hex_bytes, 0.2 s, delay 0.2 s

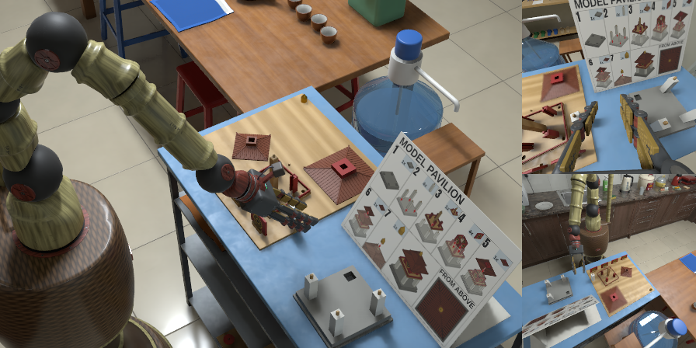R 83 1344 1118, 68 71 19, 26 0 -96, 46. Camera 1507, -1 73 68, 100 1 0

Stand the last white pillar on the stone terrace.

7BB6E27C892B8B2718A68
